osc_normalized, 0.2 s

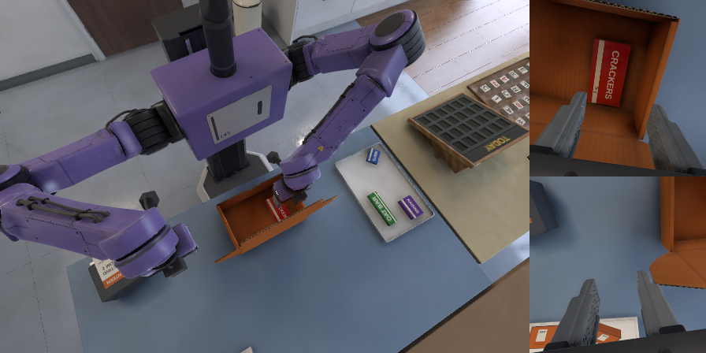R 393 -302 287, -1 -3 -100, 0 100 -3, 40. L 379 9 138, 0 -1 -100, 7 100 -1, 63. Base. Camera 512 -187 835, -30 23 -93, 53 85 4

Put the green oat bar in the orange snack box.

[0.000, 0.000, 0.000, 0.000, 0.000, 0.000, 0.14, 0.007, 0.327, 0.043, 0.000, 0.000, 0.000, -0.34, 0.000, 0.000, 0.000]
